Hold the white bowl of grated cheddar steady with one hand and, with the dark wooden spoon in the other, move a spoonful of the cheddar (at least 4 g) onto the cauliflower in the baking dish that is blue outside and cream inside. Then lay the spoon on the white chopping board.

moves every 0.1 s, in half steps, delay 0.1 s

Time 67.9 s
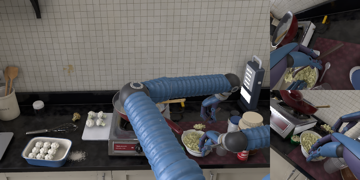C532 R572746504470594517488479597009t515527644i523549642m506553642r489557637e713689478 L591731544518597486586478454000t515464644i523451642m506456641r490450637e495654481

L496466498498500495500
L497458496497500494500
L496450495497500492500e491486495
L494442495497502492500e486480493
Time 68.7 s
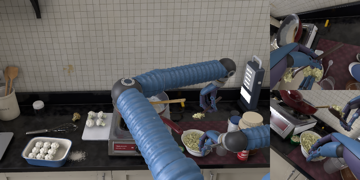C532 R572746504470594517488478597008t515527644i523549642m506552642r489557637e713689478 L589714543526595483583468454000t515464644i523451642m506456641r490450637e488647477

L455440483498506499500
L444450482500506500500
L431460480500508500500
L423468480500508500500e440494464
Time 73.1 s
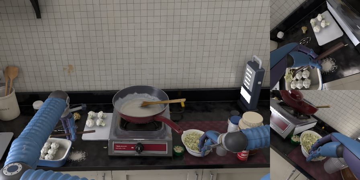C532 R571746504470594517488479597008t515527644i523549642m506552642r489557637e714689478 L421734518517593468522464409000t515464644i523451642m506456641r490450637e413665391

hold
hold
L504496497
L505494498
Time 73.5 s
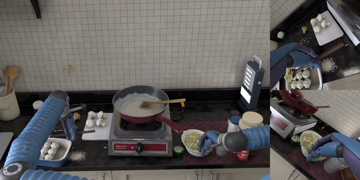C532 R571746504470594517488479597008t515527644i523549642m506552642r489557637e714689478 L421734518517593468522464409000t515464644i523451642m506456641r490450637e413665391

hold
hold
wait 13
Lt503486498r499501499
hold
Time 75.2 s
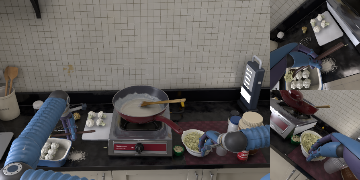C532 R571746504470594517488479597008t515527644i523549642m506552642r489557637e714689478 L421734519517593468522464409000t515464644i523451642m506456641r490450637e414665391

hold
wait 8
Lt501486498i498511495
hold
hold
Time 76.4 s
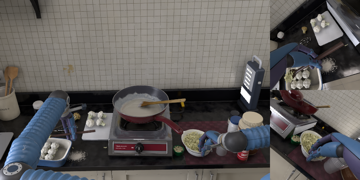C532 R571746504470594517488479597008t515527644i523549642m506552642r489557637e714689478 L421734518517593468522464409000t515464644i523451642m506456641r489450636e413665391

hold
hold
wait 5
L500492496503500495500
L497488496507498490500
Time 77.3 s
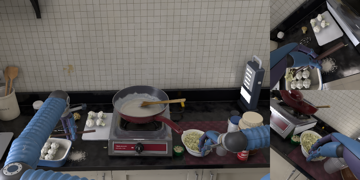C532 R571746504470594517488479597008t515527644i523549642m506552642r489557637e714689478 L421734518517593468522464409000t515465644i524452642m506456641r489450636e414665391

L494482495513496484500
L490476493516494477500
L487472491519494472500
L487472491522494471500
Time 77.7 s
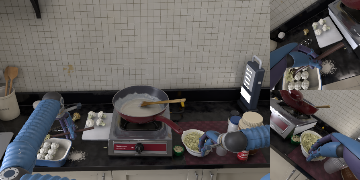C532 R571746504470594517488479597008t515527644i523549642m506552642r489557637e714689478 L420732518528593476521469407000t515465644i524452642m506456641r489450636e412665386

L487472491523494469500
L487472491523492469500
L487472491523492469500
L487474491522494471500
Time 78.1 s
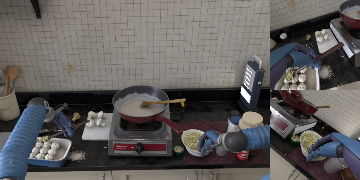C532 R571746504470594517488479597008t515527644i523549642m506552642r489557637e714689478 L419727518546588490519479404000t515465644i524452642m506456641r489450636e411666377

L489474492522494471500
L489474492523492469500
L489476492523492469500
L489476492522492471500
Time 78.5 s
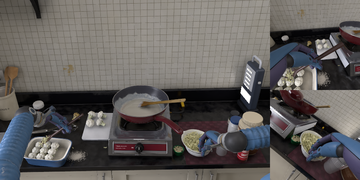C532 R571746504470594517488479597008t515527644i523549642m506552642r489557637e714689478 L416721517566575508521492403000t515465644i524452642m506456641r489450636e410667370

L489478492521494473500
L490478493520494474500
L494484495516494479500
L496488495509496487500
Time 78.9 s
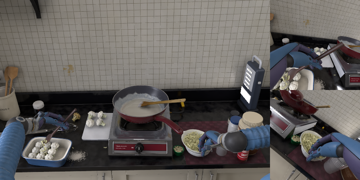C532 R571746504470594517488479597008t515527644i523549642m506552642r489557637e714689478 L414716517579558522525502403000t515465644i524452642m506456641r489450636e410667366

L499490497505498494500
hold
hold
hold
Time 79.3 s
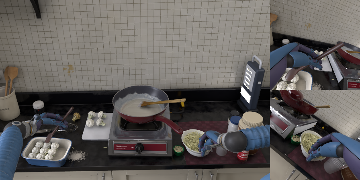C532 R571746504470594517488479597008t515527644i523549642m506552642r489557637e714689478 L414715517582552526527505404000t515465644i524452642m506456641r489450636e410667365

hold
Lt500486499m500504498r501501500
hold
hold
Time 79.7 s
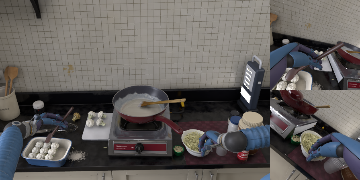C532 R571746504470594517488479597008t515527644i523549642m506552642r489557637e714689478 L414715517582552526527505404000t515464644i524452642m506456641r489450637e410667365

Lt500485497i497511496m499505498r500502499
hold
hold
hold
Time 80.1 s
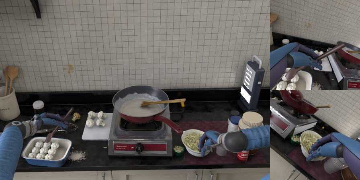C532 R571746504470594517488479597008t515527644i523549642m506552642r489557637e714689478 L414715517582552526527505404000t514465644i524453642m506457641r489449637e410667365

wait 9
Lt502484498i496512495
hold
hold
hold
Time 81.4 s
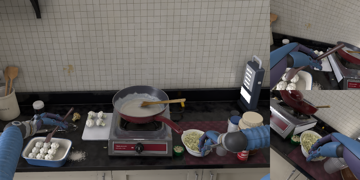C532 R571746504470594517488479597008t515527644i523549642m506552642r489557637e714689478 L414715517582552526527505404000t514465644i523452642m506457641r489450637e410667365

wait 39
Lm500503498r500501500
L506494497
L513490496498502504500
L524484497496504507500
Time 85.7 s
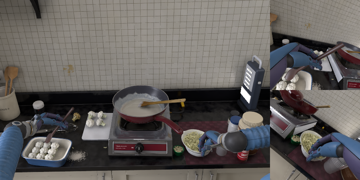C532 R571746504470594517488479597008t515527644i523549642m506552642r489557637e714689478 L414715517582552525527505404000t514465644i523452642m506457641r489450637e410667365

L539476498494504511500
L554472496493506514500
L570464496490508520500
L583458496486508522500
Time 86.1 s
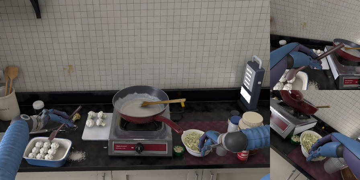C532 R571746504470594517488479597008t515527644i523549642m506552642r489557637e714689478 L423711516578560520523502403000t514465644i523452642m506457641r489450637e410666363

L597452496485508524500
L605450498484506523500
L608448500483504520500
L609448503483502516500
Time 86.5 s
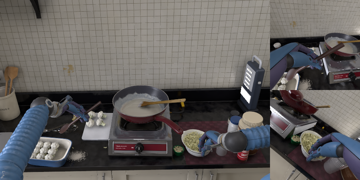C532 R571746504470594517488479597008t515527644i523549642m506552642r489557637e714689478 L442703516567573509519494402000t514465644i523452642m506457641r489450637e410665364

L608450505482498513500
L607452506482494509500
Re494500503 L606454508483492507500e507488560
L607456511485492503500
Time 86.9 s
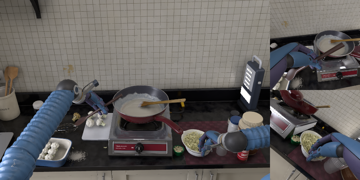C532 R571746504470594517488479597008t515527644i523549642m506552642r489557637e714689478 L464694517561579500522484404000t514465644i523452642m506457641r489450637e410665373

L616456511486490502500
L618464512488490501500
L609476512491490500500
L611480513494490499500
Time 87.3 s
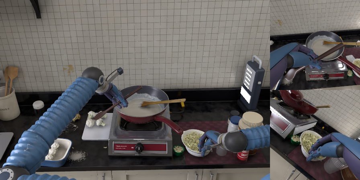C532 R571746504470594517488479597008t515527644i523549642m506552642r489557637e714689478 L487687520560580497529475408000t514465644i523452642m506456641r489450637e412662385

L611484513497488496500e518482561
L612490514500488496500e520484565
L612490514502488496500e522488566
L612492514502488496500e525492569
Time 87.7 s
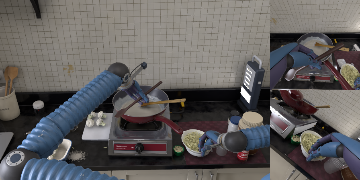C532 R571746504470594517488479597008t515527644i523549642m506552642r489557637e714689478 L510685523562578501536472411000t514465644i523452642m506456641r489450637e416658399

L612492514503488495500e530488572
L612492514501488494500
L612494514500486496500
L612492515502486496500
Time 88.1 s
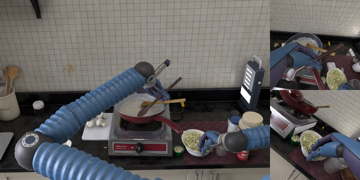C532 R571746504470594517488479597008t515527644i523549642m506552642r489557637e714689478 L533684527565576507543472414000t514465644i523452642m506456641r489450637e422656414

L612492514502488496500e550486585
L612492514502488496500e555484585
L612492514502488496500e561484586
L610496514501488494500e565490583
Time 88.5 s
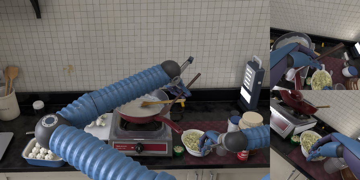C532 R571746504470594517488479597008t515527644i523549642m506552642r489557637e714689478 L557683531566574514550471419000t514465644i523452642m506456641r489450637e432653431

L605502514502488492500e562494575
L598510515505488491500
L586524516508490489500
L578536516510490485500
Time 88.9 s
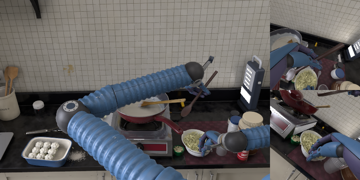C532 R572746504470594517488479597008t515527644i523549642m506552642r489557637e714689478 L578685535568570521555470422000t514465644i523452642m506456641r489450637e445651447

L566552516512492481500
Re500500500 L556562518515494481500e527560530
L543568518516494481500e517568520
L533566515515494481500e514570512
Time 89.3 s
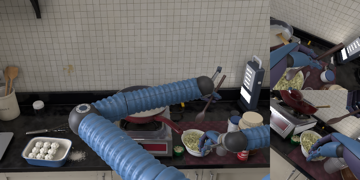C532 R571746504470594517488479597008t515527644i523549642m506552642r489557637e713689478 L590694540574560530556469423000t514465644i523452642m506456641r489450637e453660456

L526560511513496484500e511570508
Rt500506500i500497499m500497499 L521534511512498486500e509546505
Rt500505500 L516538504507498490500e507546504
L510522503505498494500
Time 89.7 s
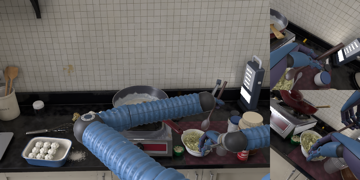C532 R571746504471594517488479597006t515528644i523548642m506551642r489557637e713688478 L597707544580547537554470421000t514465644i523452642m506456641r489450637e455672458

hold
hold
Lt503484498m500503499
hold
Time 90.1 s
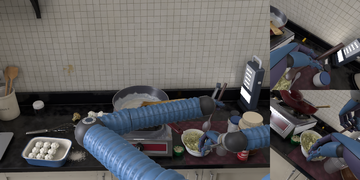C532 R571746504470594517488479597006t515528644i523548642m506551642r489557637e713689478 L597709544581545538554470421000t514465644i523452642m506456641r489450637e455676458

Lm500504498
hold
hold
L501498498
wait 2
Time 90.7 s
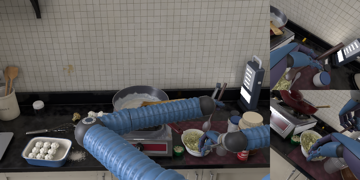C532 R571746504470594517488479597006t515528644i523548642m506551642r489557637e713689478 L597709544581545538554470421000t514464644i523452642m506456642r489450637e455677458

hold
hold
hold
hold
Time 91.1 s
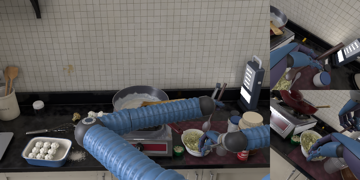C532 R571746504470594517488479597006t515528644i523548642m506551642r489557637e713689478 L597709544581545538554470421000t514464644i523452642m506456642r489450637e455677458

hold
hold
hold
hold
Lt501485498
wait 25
L501506498
L501516498
L498524499497500501500
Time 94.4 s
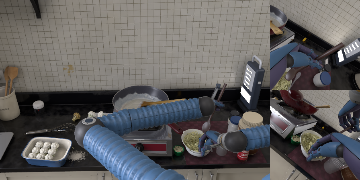C532 R571746504470594517488479597006t515528644i523548642m506551642r489557637e713689478 L597710544581545538554470421000t514465644i523452642m506456642r489450637e455677458

L498528499
L496528498496500503500e500506500
L497526496495500504500
L499520497494500508500
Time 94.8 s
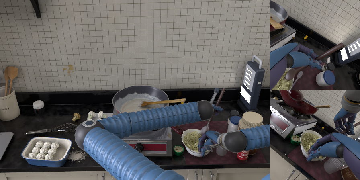C532 R571746504470594517488479597006t515528644i523548642m506551642r489557637e713689478 L596717544580547537554469422000t514465644i523452642m506456642r489450637e455680457

L501522498493500510500
L502520501493500510500
L501520498491500509500
L502520496490500511500
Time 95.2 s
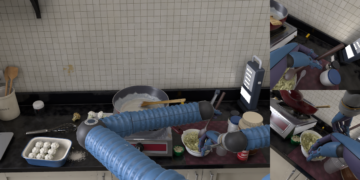C532 R571746504470594517488479597006t515528644i523548642m506551642r489557637e713689478 L596722544577553535556468423000t514464644i523452642m506456642r489450637e456679459

L501520498490500511500e515486515
L503518499490500511500
L502516501489500512500
L503516499488500514500
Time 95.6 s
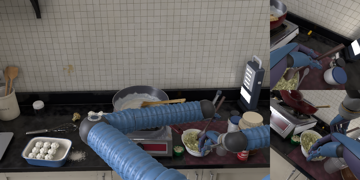C532 R571746504470594517488479597006t515528644i523548642m506551642r489557637e713689478 L595728544573561530558467426000t514464644i523452642m506456642r489450637e459676461

L504516497488500514500
L503516499488500514500
L501518498486500513500
L502518496486500513500
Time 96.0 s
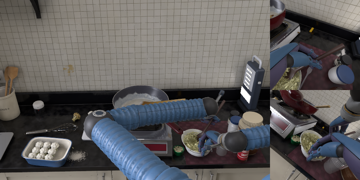C532 R571746504470594517488479597006t515528644i523548642m506551642r489557637e713689478 L595732544567570525561466428000t514464644i523452642m506456642r489450637e463674464

L502516496488500514500
L499514497488500514500e525484517
L498514495488498514500
L499514493485498515500
